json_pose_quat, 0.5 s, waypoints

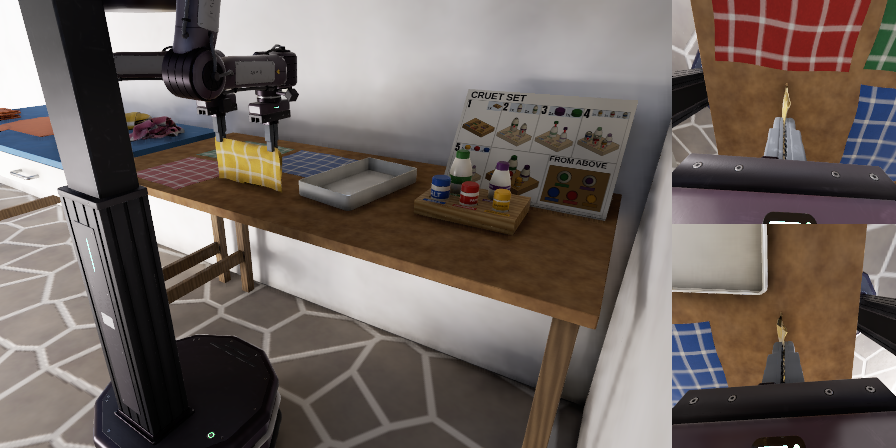R 304 -117 937, 0 0 -100, -100 2 0, 2. L 308 89 937, 0 0 -100, 100 -2 0, 2. Base. Camera -568 -924 1232, 75 52 -41, 56 -83 -1
{"right": {"position": [0.304, -0.117, 0.937], "rotation": [0.001, -0.701, 0.714, 0.000], "gripper": 0.002}, "left": {"position": [0.308, 0.089, 0.937], "rotation": [0.002, 0.714, 0.700, -0.002], "gripper": 0.002}, "base": [0.000, 0.000, 0.000]}

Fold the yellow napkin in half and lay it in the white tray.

{"right": {"position": [0.305, -0.117, 0.937], "rotation": [-0.001, -0.700, 0.714, 0.000]}, "left": {"position": [0.309, 0.089, 0.937], "rotation": [0.001, 0.714, 0.700, -0.001], "gripper": 0.003}}
